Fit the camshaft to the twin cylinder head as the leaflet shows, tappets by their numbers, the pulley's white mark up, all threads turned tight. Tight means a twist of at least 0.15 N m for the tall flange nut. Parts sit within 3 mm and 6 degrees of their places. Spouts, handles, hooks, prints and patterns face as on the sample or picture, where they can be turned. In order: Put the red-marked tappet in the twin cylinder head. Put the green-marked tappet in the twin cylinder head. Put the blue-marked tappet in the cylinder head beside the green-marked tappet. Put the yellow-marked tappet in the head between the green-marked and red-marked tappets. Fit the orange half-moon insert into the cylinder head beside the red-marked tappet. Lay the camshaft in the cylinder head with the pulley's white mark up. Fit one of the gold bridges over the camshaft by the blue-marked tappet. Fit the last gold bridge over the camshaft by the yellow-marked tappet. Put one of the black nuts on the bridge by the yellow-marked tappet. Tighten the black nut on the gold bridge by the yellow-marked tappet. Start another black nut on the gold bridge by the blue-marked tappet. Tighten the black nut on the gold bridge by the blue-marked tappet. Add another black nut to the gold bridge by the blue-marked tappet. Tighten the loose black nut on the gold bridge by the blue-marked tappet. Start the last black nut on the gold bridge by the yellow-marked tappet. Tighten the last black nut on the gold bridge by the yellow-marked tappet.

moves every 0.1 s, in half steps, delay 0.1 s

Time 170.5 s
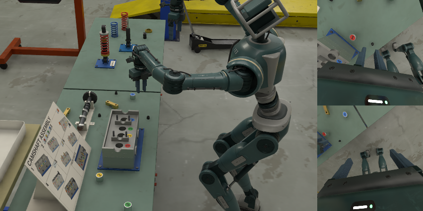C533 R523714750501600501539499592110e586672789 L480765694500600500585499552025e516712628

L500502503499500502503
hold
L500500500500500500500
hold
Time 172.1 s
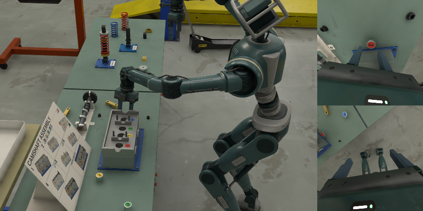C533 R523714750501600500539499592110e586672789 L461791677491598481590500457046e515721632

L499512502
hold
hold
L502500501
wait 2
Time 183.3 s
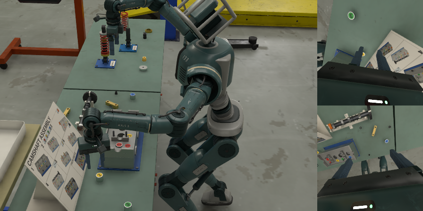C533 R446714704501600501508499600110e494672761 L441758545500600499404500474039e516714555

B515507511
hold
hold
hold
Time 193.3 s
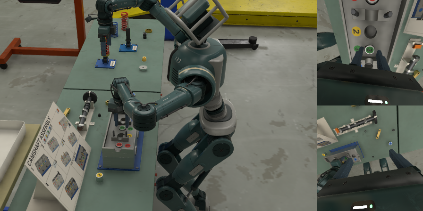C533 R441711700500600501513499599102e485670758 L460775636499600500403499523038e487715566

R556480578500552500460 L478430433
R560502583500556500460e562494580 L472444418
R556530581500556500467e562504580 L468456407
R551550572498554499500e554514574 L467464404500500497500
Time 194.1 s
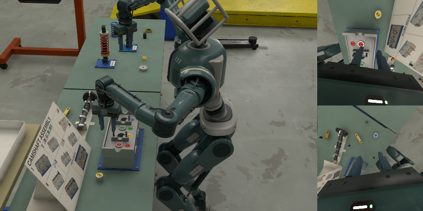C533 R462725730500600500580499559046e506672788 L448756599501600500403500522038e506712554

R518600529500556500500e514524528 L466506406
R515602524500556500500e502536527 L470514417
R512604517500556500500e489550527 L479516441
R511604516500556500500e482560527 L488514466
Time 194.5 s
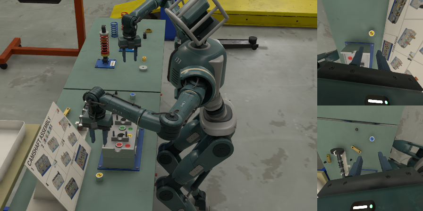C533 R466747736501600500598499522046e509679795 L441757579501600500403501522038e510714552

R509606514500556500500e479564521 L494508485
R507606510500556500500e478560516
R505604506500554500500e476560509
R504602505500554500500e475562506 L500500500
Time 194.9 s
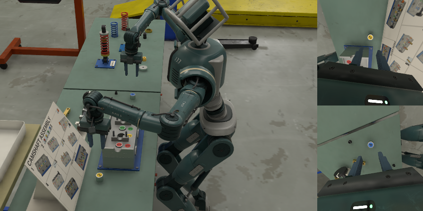C533 R467770738501600500598499481046e504692800 L440759577501600500403501522038e510714552

R502596504500552500500e480564507
R500586503502546501500e480556503
R499564502502528501500e484536498
R500540500499512502500
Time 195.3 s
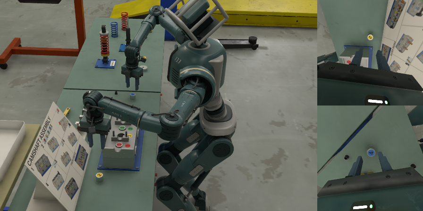C533 R468789739501600501585499448046e499705801 L440759577501600499403501522038e510714552

R500522500
R500510500
R500504500
hold
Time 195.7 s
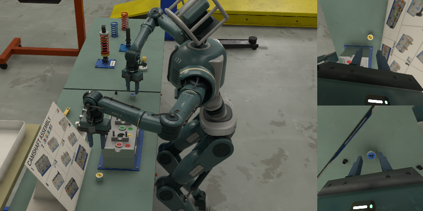C533 R468794739500600500584500446046e498708800 L440759577501600499403501522038e510714552

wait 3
R501506496
R502516491
R500520493
R501520496
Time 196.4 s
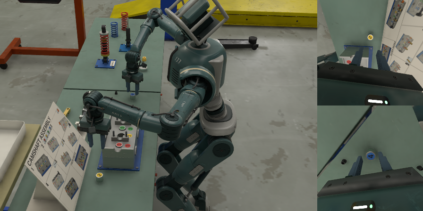C533 R468795738500600500584500446046e497709800 L440759577501600499403501522038e510714552

hold
R500504500
hold
R500500500500500500480
hold
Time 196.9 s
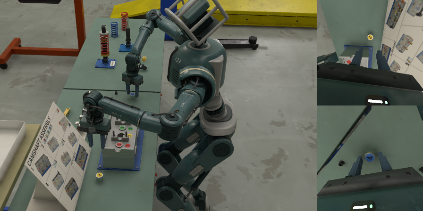C533 R468798737500600500584500446046e496710799 L440759577501600499403501522038e510714552

hold
hold
hold
hold
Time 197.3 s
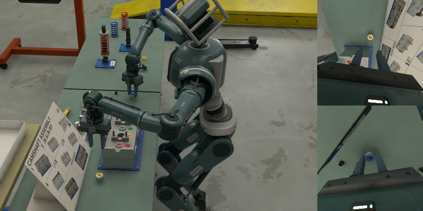C533 R468798737500600500584500446030e496710799 L440759577501600499403501522038e510714552

R500500500500500500494
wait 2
R500484500500498500500
R499464494500496500500
R497444468500490500500
R495434441501484498500e465460463
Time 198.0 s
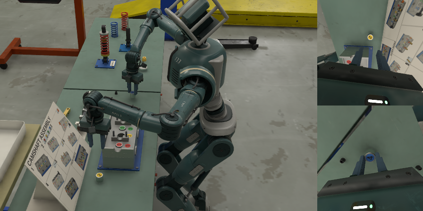C533 R468793736500600500585500448030e497708799 L440759577501600499403501522038e510714552

R494436420501480498500e450456444
R492440406500476500500
R492450398499476502500
R492454396499478502500
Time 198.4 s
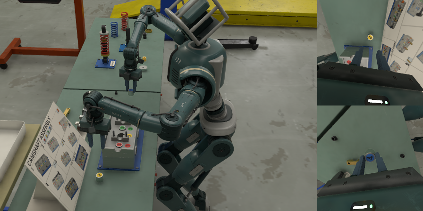C533 R467779718500600501592500462030e487700789 L440759577501600499403501522038e510714552

R492458396498478499500
R493462394498478499500e456478409
R491466393498478499500e463480404
R491468390499478502500
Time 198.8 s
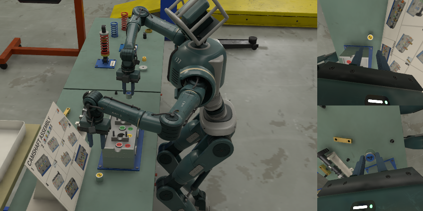C533 R465771696501600501597499478030e476695770 L440759577501600499403501522038e510714552

R491474393499478502500
R493478391500476500500
R492484388500476500500
R493492391499478502500
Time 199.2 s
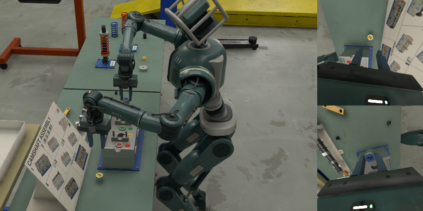C533 R464765672501600501600499495030e471694748 L440759577501600499403501522038e510714552

R493508407497480500500
R493522430497484500500
R495532461499490502500
R498534486
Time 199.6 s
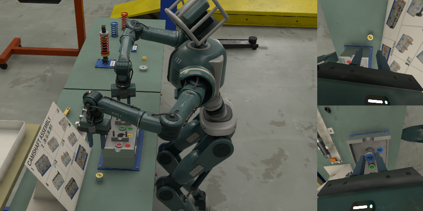C533 R463768654501600500600499508030e469698729 L440759577501600499403501522038e510714552

R498524499
R499514502
hold
hold
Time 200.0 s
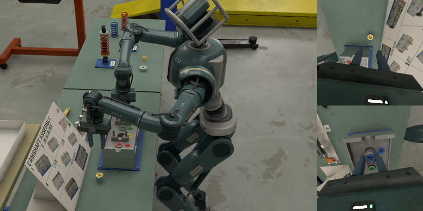C533 R462773653500600500600500509030e469701727 L440759577501600499403501522038e510714552

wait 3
R502500501
R500504503501500498500
R500506503
R500508503
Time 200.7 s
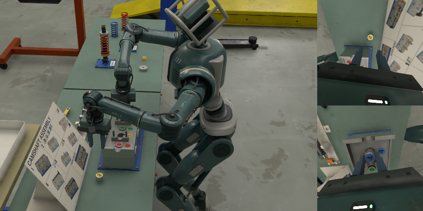C533 R462773654501600501600499509030e469701727 L440759577501600499403501522038e510714552

R502510501
R500510500
R500510500
R500510500
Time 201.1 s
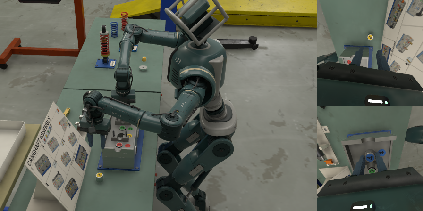C533 R462775654501600501600499509030e469702727 L440759577501600500403501522038e510714552

R502512501
R500510500
R500510500
R500510500
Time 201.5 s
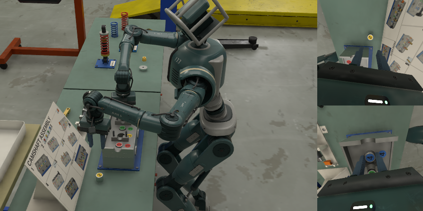C533 R462777654501600501600499509030e468704727 L440759577501600499403501522038e510714552

R500510500
R500508500
R500506500
hold
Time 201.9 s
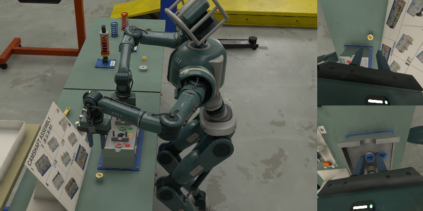C533 R462779654501600501600499509030e468705726 L440759577501600500403501522038e510714552

hold
hold
R500500500500500500510
R500500500500500500508
hold
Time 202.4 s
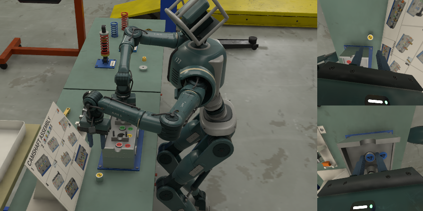C533 R462780654501600501600499509035e468705726 L440759577501600499403501522038e510714552

hold
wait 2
R500484500 L500514500500504500500
R498466506 L500530500500510500507
R491446526 L500556500500518500500
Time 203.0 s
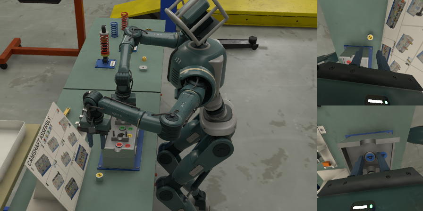C533 R463779654501600501600499509038e468704726 L440760577501600499403501523038e511714552

R480436550 L500578500500526500500e506508499
R473438572 L500592500499530502500
R469450587e510466583 L499594502499532502500
R466460594 L502588501500528500500
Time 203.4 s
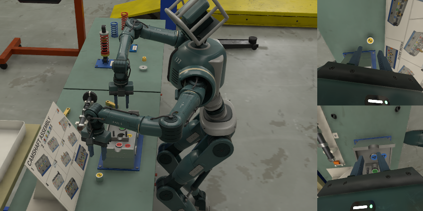C533 R459766664500600500600499509038e469698737 L440775576500600499408501540045e511716551

R463466598 L502572501502524501500
R465472599 L500550500502514501500
R465478599 L500532500
R462482602 L500518500
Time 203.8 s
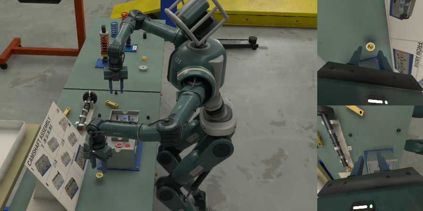C533 R451759684501600500600499509038e472694755 L440791577500600500417500555045e510720552

R463486600 L500508500
R462490602
R462496602e531504564
R462502602
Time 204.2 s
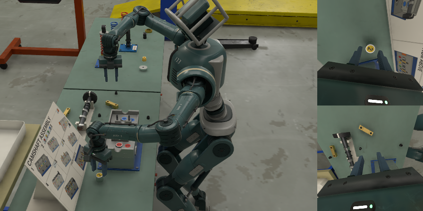C533 R443755705501600500600499509038e478695772 L440793577500600500417500555045e510721552

R462504602
R466510594
R471514581
R478514559502500501500
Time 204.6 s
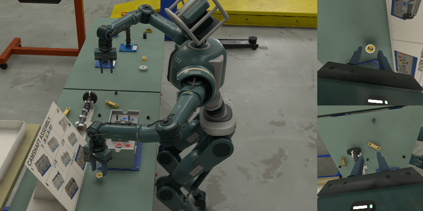C533 R435756727501600500600499509038e484698784 L440793577500600500416500555045e510720552

R488510536
R495506516
hold
hold
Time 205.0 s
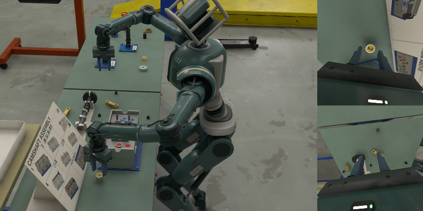C533 R432758736501600500600499509038e486700787 L440793577500600500416500555045e510720552

hold
R500500500 L500510500
L498520499498500499500
L498524499
L499520502
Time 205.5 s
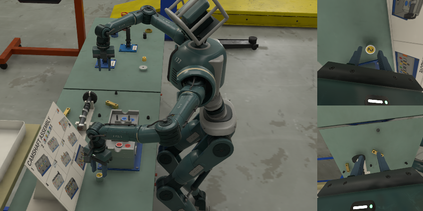C533 R432758736500600500600500509038e486700787 L440795577501600499416501555045e509721552

L500512500
hold
hold
L500500500499500502481
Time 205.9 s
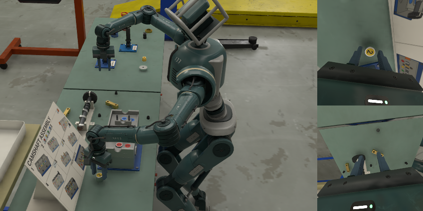C533 R432758736500600500600500509038e486700787 L440798577501600499417501555045e508721553

hold
L500500500500500500500
hold
hold
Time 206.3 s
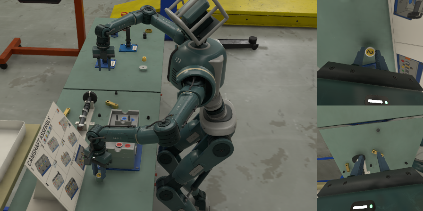C533 R432758736500600500600500509038e486700787 L440798577500600499417501555031e508721553

hold
L500484500500500500494
L502466501500498500500
L502438504500490500500
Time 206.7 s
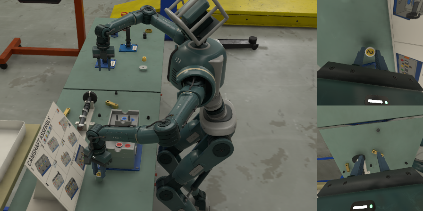C533 R431759736500600500600500509038e486700787 L440796577500600499416501555030e508721552

L504416511500484500500
L507404520500480500500
L511404529501480498500
L515406539501480498500e502478501
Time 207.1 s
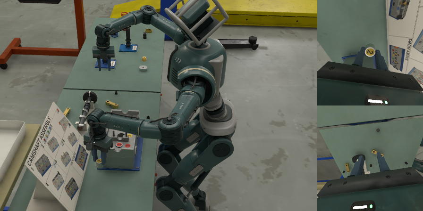C533 R432758736500600500600500509038e486700787 L441778580500600499410500544030e511718551

L522412550500480500500e499476502
L527422561500478500500
L529432570501478498500
L533446578501480498500
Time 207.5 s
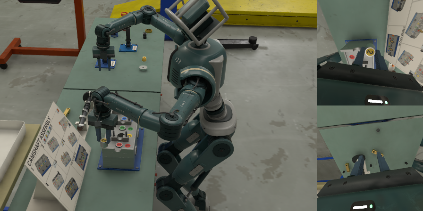C533 R432758736500600500600500509038e486700787 L446760591500600499404500529030e511714552

L536460585500480500500
L539480590500480500500
L540502593501478498500
L537530584501478498500e467494517
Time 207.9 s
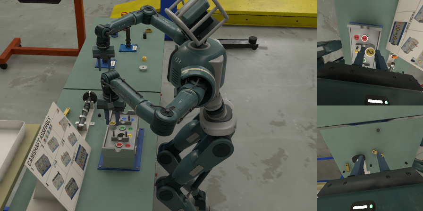C533 R432758736500600500600500509038e486700787 L454753610500600499401500515030e505711554

L531554571501478498500e469498517
L521570549502480501500
L511572526502484501500
L506556509500490500500
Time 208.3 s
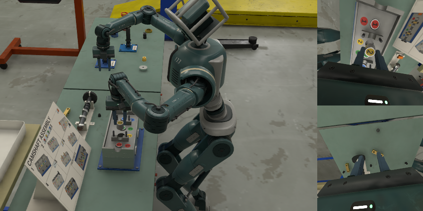C533 R432759736500600500600499509038e486700787 L460765623500600499400500500030e498711558

L503538502
L500520500
L498510499
hold
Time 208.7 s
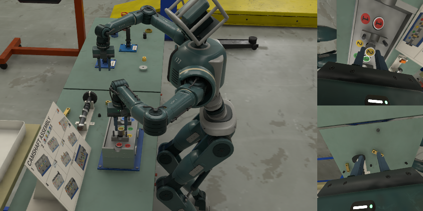C533 R432758736500600500600500509038e486700787 L460772624500600499400500497030e497714558

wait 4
L500502500
L500504500
L500508500
L500510500502500501500
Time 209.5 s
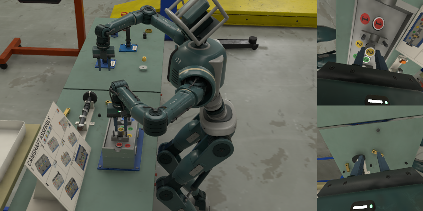C533 R432758736500600500600500509038e486700787 L460773624500600499400500497030e497714558

L500510500
L500508500
L500510500
L500510500
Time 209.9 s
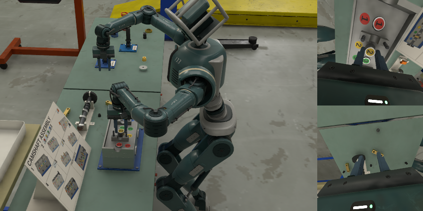C533 R432758736500600500600500509038e486700787 L460775624499600500400499497030e498715558

L500510500
L500510500
L500510500
L500508500
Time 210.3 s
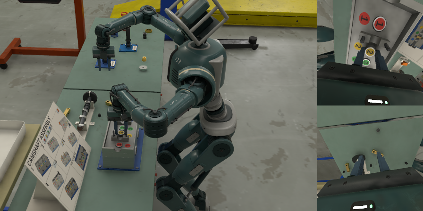C533 R432758736500600500600500509038e486700787 L460777624499600500400500497030e498716558

L500508500
L500508500
L500508500
hold
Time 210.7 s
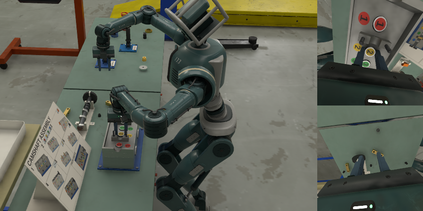C533 R432758736500600500600500509038e486700787 L460779624499600500400499497030e498717558

hold
hold
L500500500500500500510
L500500500500500500509
hold
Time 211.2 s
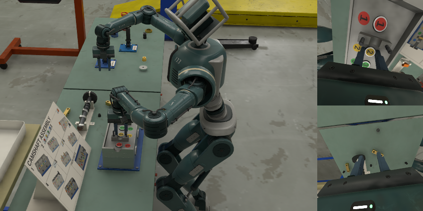C533 R432758736500600500600500509038e486700787 L460780624499600500400499497030e498717558

hold
hold
hold
L500484500500502500500
L498468503501508498485
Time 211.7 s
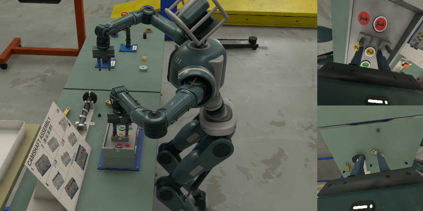C533 R432759736500600500600500509038e486700787 L460780624500600500400500497039e498717558

L488454526500526497500
L474448548498544496500e446470541
Re501492498 L453456565499556494500
L438466571498564493500
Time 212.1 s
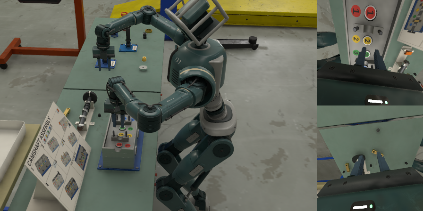C533 R432759736500600500600499509038e486700787 L456770630502600499402502520024e492713562

L423480567496566495500
R500502500 L415492558496564495500
L406504544498566496500
L400514529497566498500
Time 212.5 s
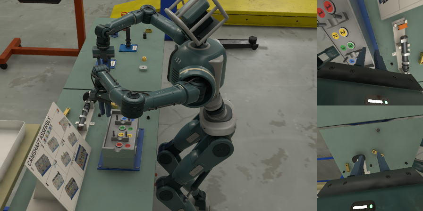C533 R432759736500600500600500509038e486699787 L439766644506600495423508563024e476710579

L399526511496564499500
L400538496494566498500
L407554484494566498500e476518557
L417566477494564501500
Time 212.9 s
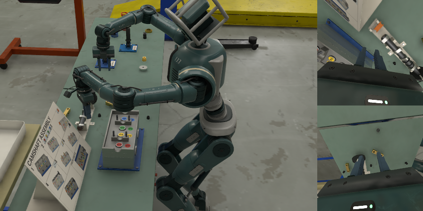C533 R432759736500600500600500509038e486699787 L418773646505599489462512592024e467713594

L439572478494560501500
L459576481494554501500
L480564487496534502500
L493544492499514502500
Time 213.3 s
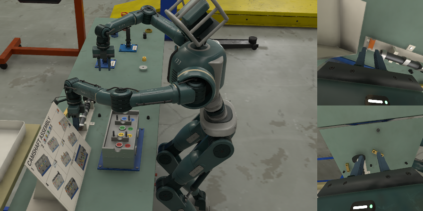C533 R431758736500600500600500509038e486700787 L407788642501599484502516599024e464720603

L498524499500504503500
L500512500
hold
hold
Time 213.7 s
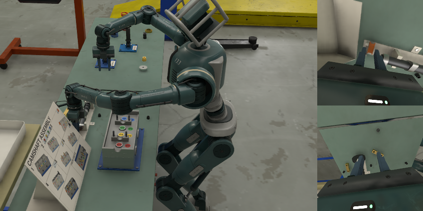C533 R431759736500600500600500509038e486700787 L406793642499599484505516599024e464723603

hold
L500500500
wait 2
L506506499501500498500
L511514499
L511522499503502500500
L507526498503502500500
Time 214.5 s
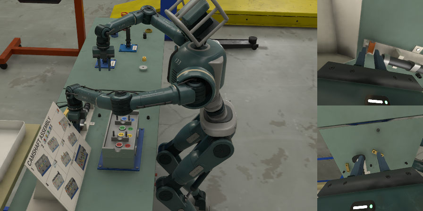C533 R431759736500600500600500509038e486700787 L407794642500599485505515599024e464724602

L503526500
L502520501
L500510500
hold
